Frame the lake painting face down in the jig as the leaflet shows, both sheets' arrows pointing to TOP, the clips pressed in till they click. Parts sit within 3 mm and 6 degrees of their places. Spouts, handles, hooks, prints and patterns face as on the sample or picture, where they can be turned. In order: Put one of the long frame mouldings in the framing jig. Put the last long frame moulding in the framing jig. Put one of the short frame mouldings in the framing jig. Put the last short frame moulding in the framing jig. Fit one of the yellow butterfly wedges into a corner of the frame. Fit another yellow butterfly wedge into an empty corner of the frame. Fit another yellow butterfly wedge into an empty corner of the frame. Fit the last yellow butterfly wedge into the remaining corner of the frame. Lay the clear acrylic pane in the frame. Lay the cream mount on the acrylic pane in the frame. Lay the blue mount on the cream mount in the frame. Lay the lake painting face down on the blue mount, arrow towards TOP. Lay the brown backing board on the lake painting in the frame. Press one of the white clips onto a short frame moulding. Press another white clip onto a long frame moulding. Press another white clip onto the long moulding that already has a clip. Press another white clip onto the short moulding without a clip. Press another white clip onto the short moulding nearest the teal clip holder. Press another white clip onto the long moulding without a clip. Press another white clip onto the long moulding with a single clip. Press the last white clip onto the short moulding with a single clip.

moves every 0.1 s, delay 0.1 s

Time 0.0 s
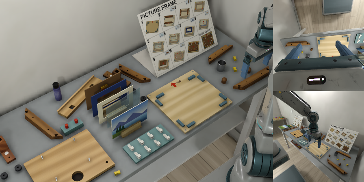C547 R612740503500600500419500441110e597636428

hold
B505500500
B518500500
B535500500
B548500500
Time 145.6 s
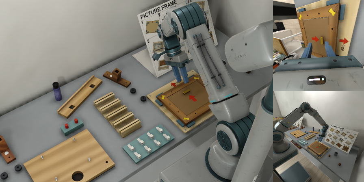C547 R550784530532585458449553568041e541674489

hold
R494500493500495503482
R486499485500491506500
R476497475500485510500
R470497469500481513500
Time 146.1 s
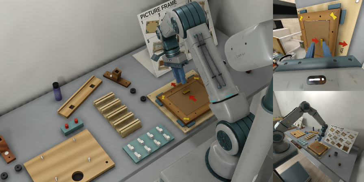C547 R547783526531586460442550564023e541670486

R466497465500477515500
R465497463500476515500
R464497463501476514500
R465497463501476513500
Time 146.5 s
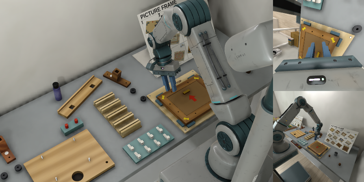C547 R533782512524592469416536541023e541660476

R465496463502476513500
R465496463502476512500
R464496463502475511500
R464497463503475511500
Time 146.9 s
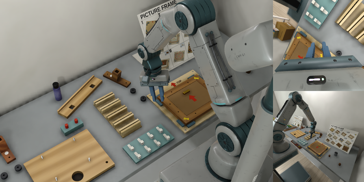C547 R519781497517596479403520511023e541653467

R465497463504475511500
R466496463504475510500
R466496465504475508500e497492483
R467497467504476507500
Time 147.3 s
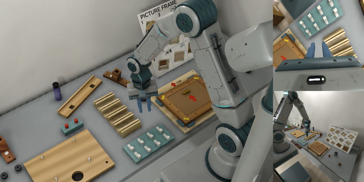C547 R505780482509599489403506477023e540648458

R474498473504481506500
R481498480503486505500
R490499490502492503500
R496499497
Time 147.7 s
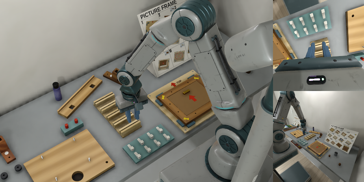C547 R495779472503600495411501454023e538647454

R500500500
hold
hold
hold
B499500500
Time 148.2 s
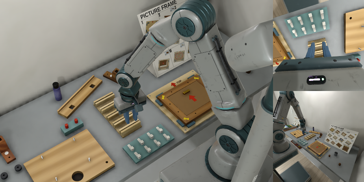C547 R494779472503600496412501453023e538647454

B490500500
B475500500
B460500500
B454500500
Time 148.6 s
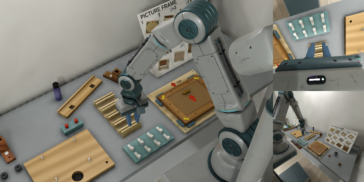C547 R499779466503600496412501453023e543647447

B459500500
B473500500
hold
hold
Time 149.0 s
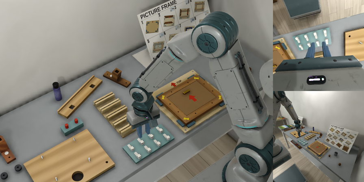C547 R507778455503600496412501453023e550647437

hold
hold
hold
hold
